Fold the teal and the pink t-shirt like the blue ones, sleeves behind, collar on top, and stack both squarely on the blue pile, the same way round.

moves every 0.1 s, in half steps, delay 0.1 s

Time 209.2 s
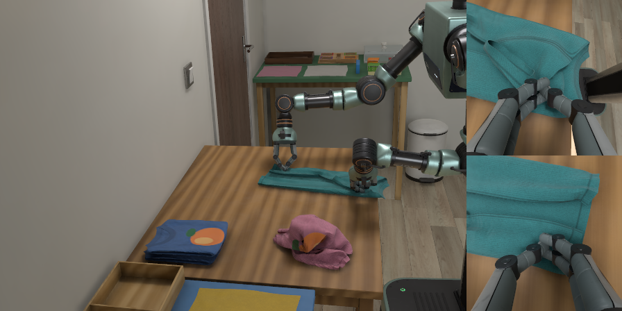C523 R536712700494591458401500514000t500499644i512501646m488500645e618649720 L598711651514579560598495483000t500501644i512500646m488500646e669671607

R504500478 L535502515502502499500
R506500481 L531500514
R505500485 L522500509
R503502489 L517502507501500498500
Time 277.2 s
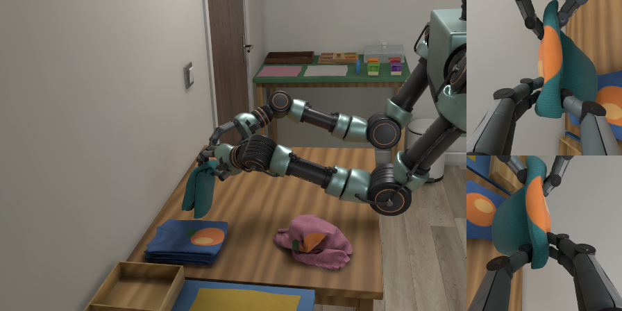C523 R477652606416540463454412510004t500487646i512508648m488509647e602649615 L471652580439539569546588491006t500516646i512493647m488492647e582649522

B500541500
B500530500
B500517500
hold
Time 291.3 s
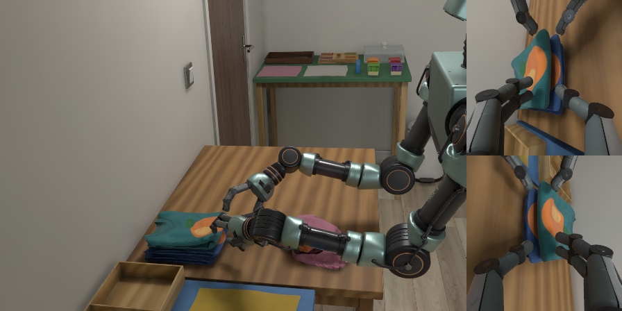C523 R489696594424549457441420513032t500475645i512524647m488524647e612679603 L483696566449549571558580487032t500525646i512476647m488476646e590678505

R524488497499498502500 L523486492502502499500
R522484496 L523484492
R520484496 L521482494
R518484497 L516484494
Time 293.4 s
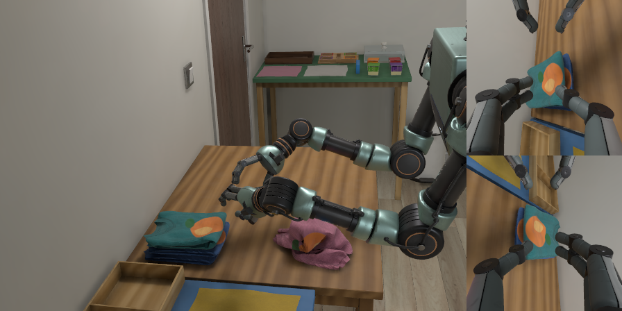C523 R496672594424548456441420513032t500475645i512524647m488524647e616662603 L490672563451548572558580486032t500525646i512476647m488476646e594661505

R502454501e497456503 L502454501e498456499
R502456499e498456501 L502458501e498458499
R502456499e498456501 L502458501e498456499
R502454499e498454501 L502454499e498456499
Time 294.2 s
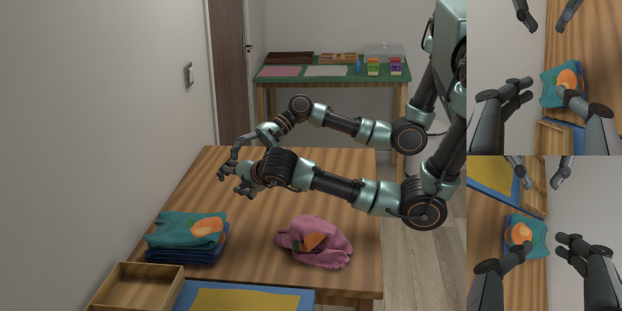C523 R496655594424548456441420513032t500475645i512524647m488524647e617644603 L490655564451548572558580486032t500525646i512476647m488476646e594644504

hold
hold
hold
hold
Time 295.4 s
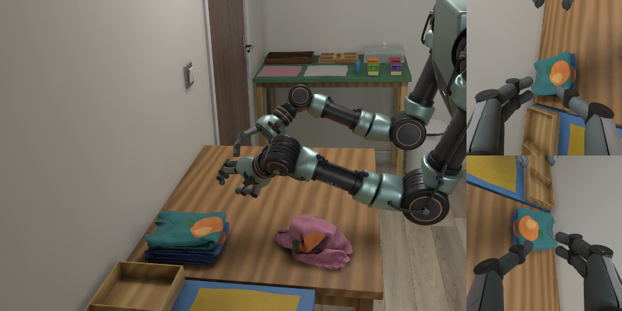C523 R500655598430561463430432520032t500475645i512524647m488524647e615643603 L490654556449561561572569492032t500525646i512476647m488476646e594643505

R519500520501512477500 L509502469491482481500
R519500520501514477500 L509500469491482483500
R521502521501514477500 L509502469491482481500
R521502519500512479500 L509502469491482481500
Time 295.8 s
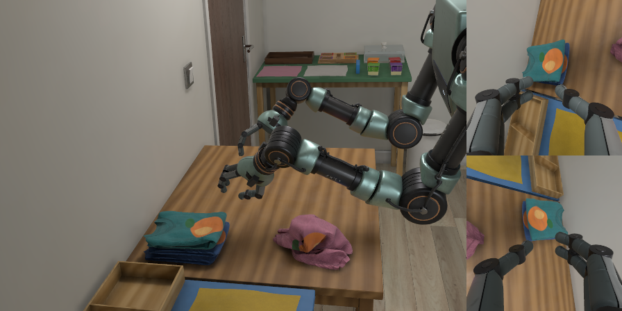C523 R504656603438572470422444527032t500475645i512524647m488524647e612642604 L492656549451571551582558498032t500525646i512476647m488476646e593643505

R523502520503510478500 L510502467489484482500
R523504520503510478500 L510502467487488481500
R523504520507506477500 L512504468484494483500
R525506520511500476500 L512506468480502482500
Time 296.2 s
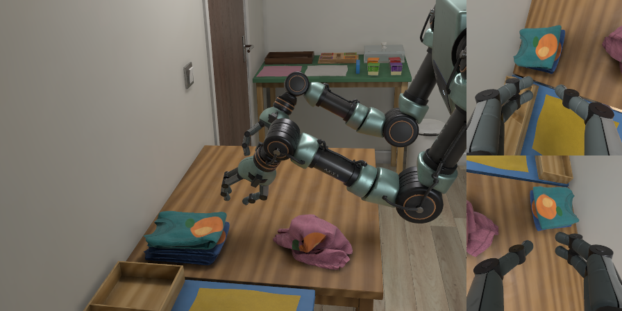C523 R508657607446580474417454532032t500475645i512524647m488524647e611641605 L494657543456580541588547503032t500525646i512476647m488476646e591642505

R525506520513498477500 L514506469478506483500
R527508521513498477500 L514508467478508483500
R528508519513498477500 L516508469478508483500
R532510520513498477500 L518510468478508483500
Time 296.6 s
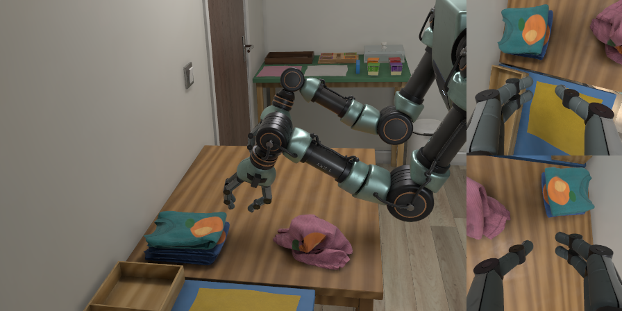C523 R513659612460590482410466528032t500475645i512524647m488524647e607640606 L496659537467590530593536494032t500525646i512476647m488476646e586640504

R532510520513498477500 L518510468478508483500
R531512522513498477500 L520514468478508483500
R530512519513498479500 L517512472482506484500
R528512517510498480500 L518512474483506487500
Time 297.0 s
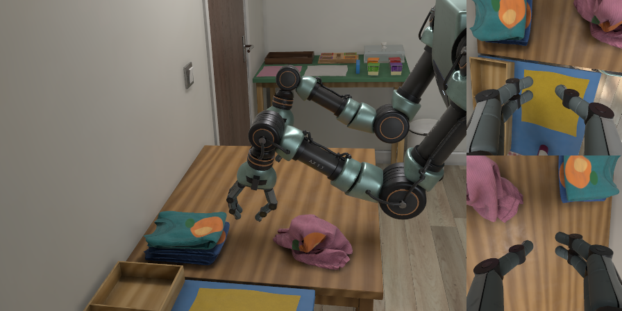C523 R520662617477597491405480524032t500475645i512524647m488524647e604638606 L500662529482597516596521483032t500525646i512476647m488476646e582638505

R523508513508498486500 L515508477485504489500
R518506510507500490500 L513504483488504492500
R513504506504500493500 L509502490493502494500
hold
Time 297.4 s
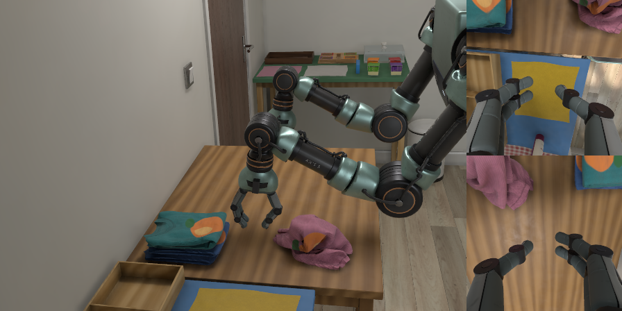C523 R524664620487599497403488522032t500475645i512524647m488524647e603638606 L503664525490599507597512479032t500525646i512476647m488476646e581638505

hold
hold
B498497501
B491489504
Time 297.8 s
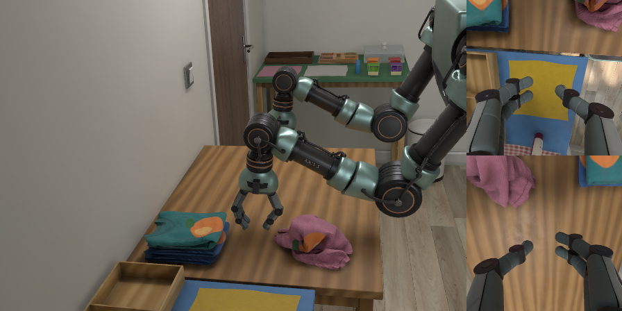C523 R524664620488599497403489522032t500475645i512524647m488524647e603638606 L503664524491599507597511479032t500525646i512476647m488476646e581637505

B482478507
B472466511
B466458513
B462453515
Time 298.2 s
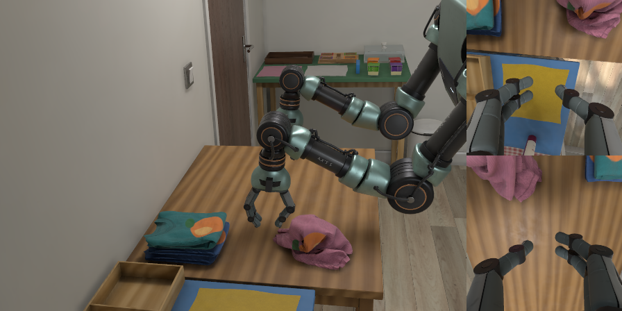C523 R534664626488599497402489519032t500475645i512524647m488524647e614638615 L516664530491599507598510482032t500525646i512476647m488476646e595638514

B462453515
B464455515
B469461513
L497500497 B477471510
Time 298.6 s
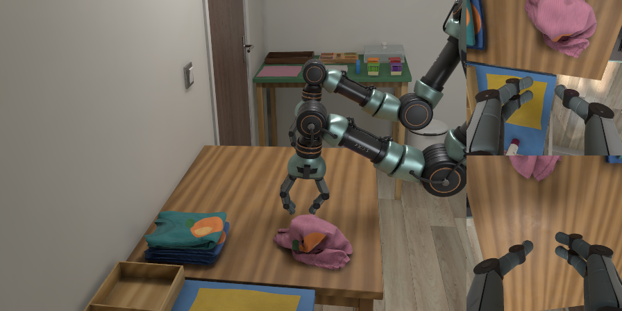C523 R550664637488599496402489515032t500475645i512524647m488524647e629638628 L536664541490599506598511486032t500525646i512476647m488476646e614637526

B485481506
hold
hold
hold
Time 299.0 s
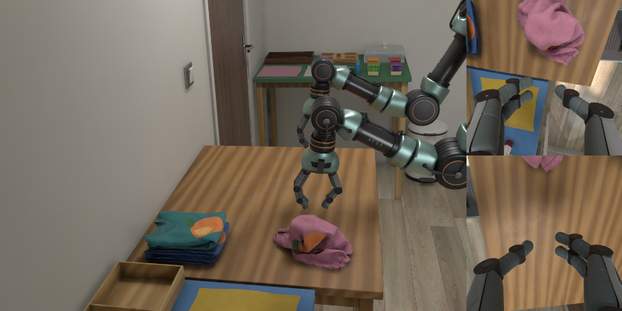C523 R554664640488599496402489514032t500475645i512524647m488524647e633638632 L541664543490599506599511487032t500525646i512476647m488476646e619637529

hold
hold
hold
hold
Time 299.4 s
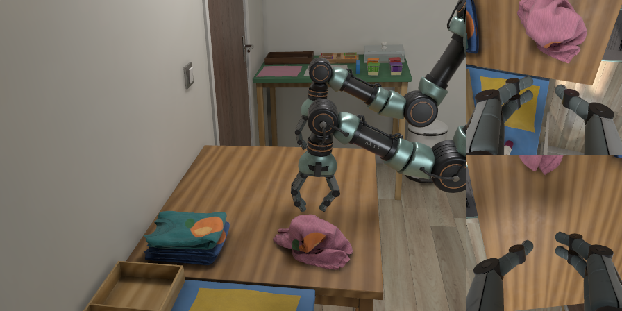C523 R553664639488599496402489514032t500475645i512524647m488524647e633638632 L540664543490599506599511487032t500525646i512476647m488476646e619638529

hold
hold
hold
hold
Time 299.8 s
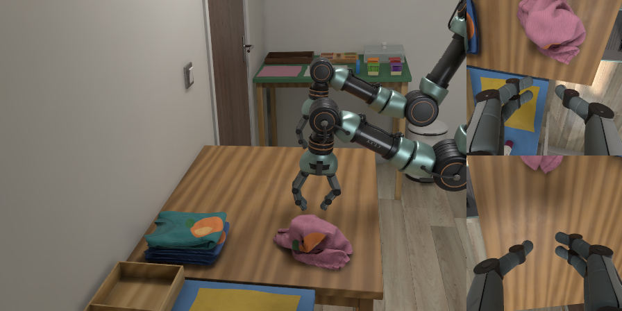C523 R553664639488599496402489514032t500475645i512524647m488524647e633638632 L540664543490599506599511487032t500525646i512476647m488476646e619637530

B498504500
B494513500
B489526500
B485538500
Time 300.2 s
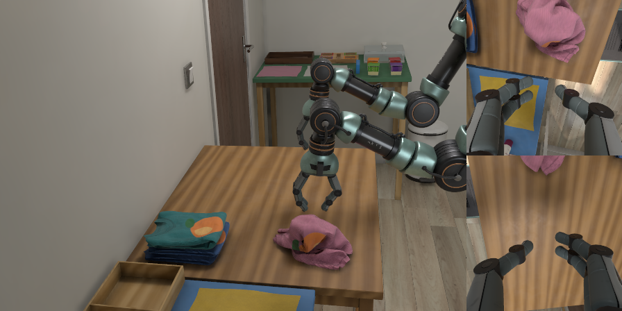C523 R555665636488599495402489514032t500475645i512524647m488524647e635638627 L541664539490599505599511487032t500525646i512476647m488476646e620638524

B481548500
B477556500
B475559500
B474562501
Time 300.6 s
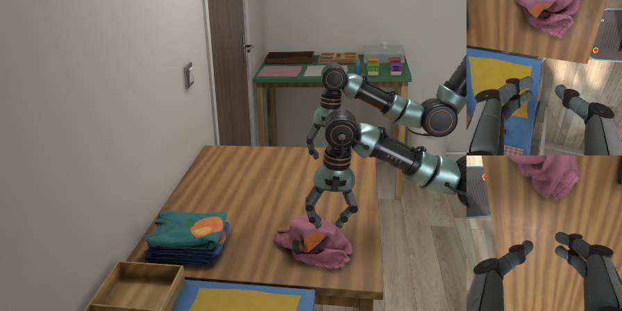C523 R561664611488599496402489514032t500475645i512524647m488524647e641638603 L548664514490599506599511487032t500525646i512476647m488476646e626638501

B476559500
B478554500
B481547500
B484539501
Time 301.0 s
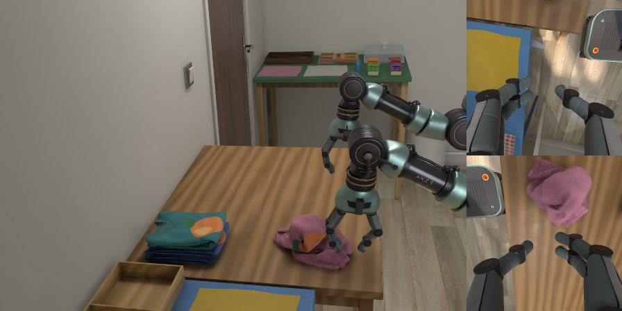C523 R567664586488599496402489514032t500475645i512524647m488524647e647638579 L554664490490599506599511487032t500525646i512476647m488476646e632637477

B489526500
B494515500
hold
hold
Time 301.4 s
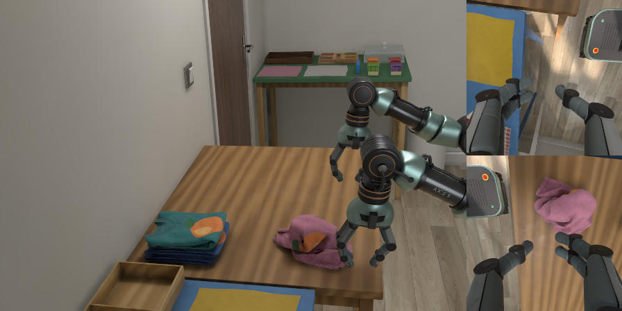C523 R569664578488599496402489514032t500475645i512524647m488524647e649638572 L556664481490599506599511487032t500525646i512476647m488476646e634637469

hold
hold
hold
hold
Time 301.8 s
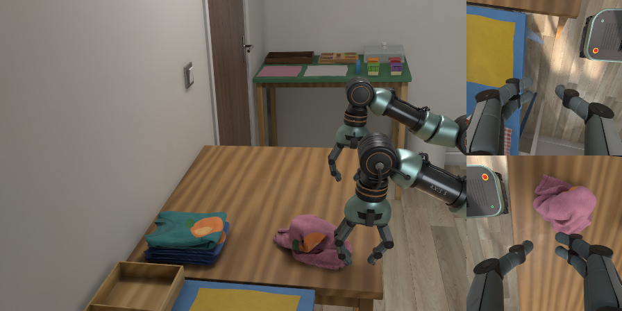C523 R569664579488599496402489514032t500475645i512524647m488524647e649638572 L556664483490599506599511487032t500525646i512476647m488476646e634637469

hold
hold
hold
hold
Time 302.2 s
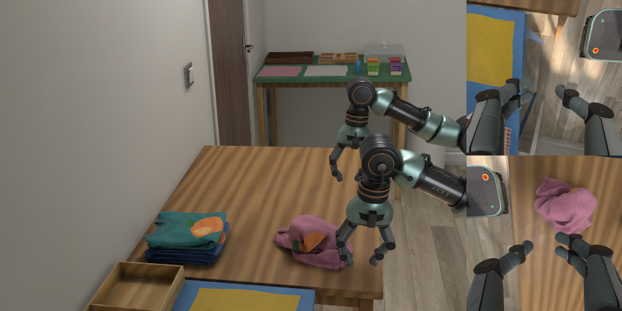C523 R569664579488599496402489514032t500475645i512524647m488524647e649638571 L556664482490599506599511487032t500525646i512476647m488476646e634637469

R504502499502494501500
R509504498504486501500
R511508497505478504500
R511512497507472504500
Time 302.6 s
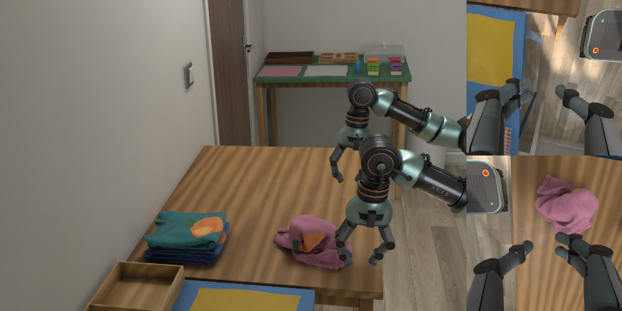C523 R570665579487599497401488505032t500475645i512524647m488524647e650639571 L556664482490599506599511487032t500525646i512476647m488476646e634637469

R513516498507468504500
R513516498510464503500
R513518498510464503500
R513520498509462505500
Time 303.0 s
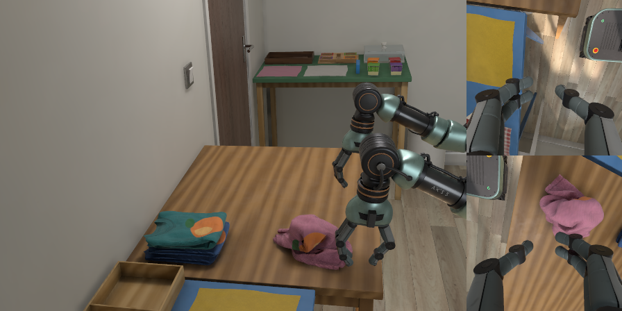C523 R572669579486599499402486483032t500475645i512524647m488524647e653640569 L556664482490599506599511487032t500525646i512476647m488476646e634637469

R511520497509462505500
R511520497509464505500
R509520498510464503500
R507520498510464503500
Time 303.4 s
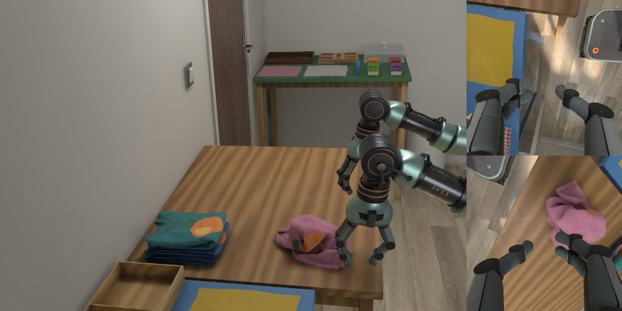C523 R574674578482598501412485454032t500475645i512524647m488524647e659642566 L556664482490599506599511487032t500525646i512476647m488476646e634637469

R505522497509462505500
R504524499509462505500
R504522501511464505500
R504522499511464505500
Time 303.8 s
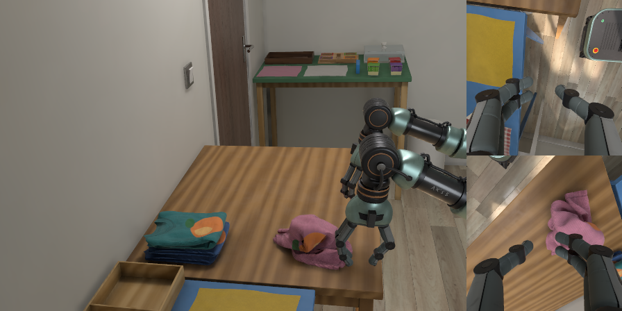C523 R574679578478598503429486431032t500475645i512524647m488524647e663644565 L556664482490599506599511487032t500525646i512476647m488476646e634637469

R503522497510464507500
R501524496508464507500
R501526496509464505500
R503526497511464505500
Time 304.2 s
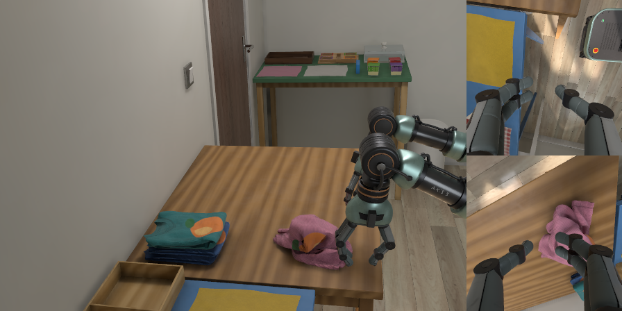C523 R574684577474596503450489414032t500475645i512524647m488524647e667645564 L556664482490599506599511487032t500525646i512476647m488476646e634637469

R503526497510464507500
R503526497510466507500
R503526497509468505500
R501522496509470505500
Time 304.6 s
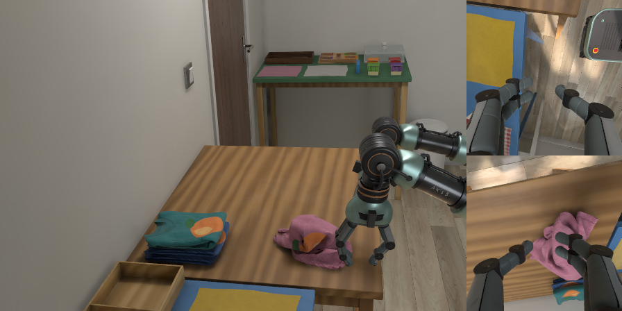C523 R574690577469595503473494404032t500475645i512524647m488524647e671646564 L556664482490599506599511487032t500525646i512476647m488476646e634637469

R501518496507476504500
R502512499505482504500
R502504499
hold
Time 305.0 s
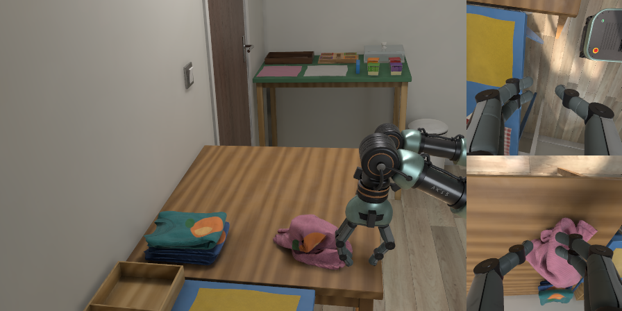C523 R574693576466594502486497401032t500475645i512524647m488524647e673646564 L556664482490599506599511487032t500525646i512476647m488476646e634637469

R502498501500500500500
R502498501
R500500500t500503500i500496500m500496500
R495502503496500499500t500504500i500495500m500495500
R488506507494500500500i500495500m500495500
R482510511490500499500t500504500i500496500m500496500
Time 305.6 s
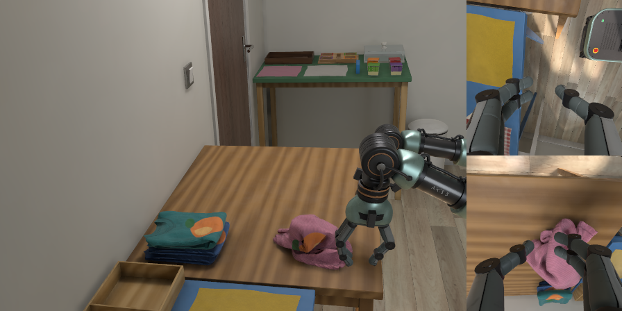C523 R573694577467594501486496401026t500478645i512521647m488520647e671646566 L556664482490599506599511487032t500525646i512476647m488476646e634637469

R479516515486498498500t500501500i500499500
R474520515484498497500t500508498i500494498m500494498
R473526513482498497500t500501500i500499500m500498500
R476530510482500497500t500506498i500495498m500495498
